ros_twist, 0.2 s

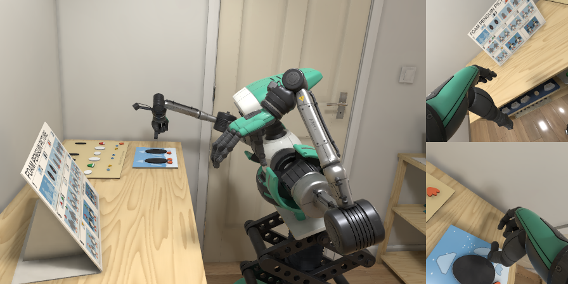R 543 -559 54, -1 2 -100, -6 -100 -2, 16, tips 17 25 107, 17 69 108, 6 44 74, -10 40 66, -21 39 60. L 339 330 273, 1 0 -100, -100 1 -1, 96, tips 15 12 123, 21 -106 124, 4 -106 125, -13 -107 122, -28 -104 102. Base. Camera 533 1110 561, -15 -94 -29, -99 14 7

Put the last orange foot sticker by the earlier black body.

right_twist: {linear: {x: 0.174, y: -0.116, z: -0.036}, angular: {x: -0.02, y: 0.00, z: -0.58}}
right_gripper: {position: 0.017}
right_thumb: {thumb_x: 0.000, thumb_y: 0.000, thumb_z: 0.000}
right_index: {index_x: 0.000, index_y: 0.000, index_z: 0.000}
right_middle: {middle_x: 0.000, middle_y: 0.000, middle_z: 0.000}
right_ring: {ring_x: 0.000, ring_y: 0.000, ring_z: 0.000}
right_little: {little_x: 0.000, little_y: 0.000, little_z: 0.000}
left_twist: {linear: {x: 0.000, y: 0.000, z: 0.000}, angular: {x: 0.00, y: 0.00, z: 0.00}}
left_gripper: {position: 0.096}
left_thumb: {thumb_x: 0.000, thumb_y: 0.000, thumb_z: 0.000}
left_index: {index_x: 0.000, index_y: 0.000, index_z: 0.000}
left_middle: {middle_x: 0.000, middle_y: 0.000, middle_z: 0.000}
left_ring: {ring_x: 0.000, ring_y: 0.000, ring_z: 0.000}
left_little: {little_x: 0.000, little_y: 0.000, little_z: 0.000}
cmd_vel: {linear: {x: 0.000, y: 0.000}, angular: {z: 0.00}}
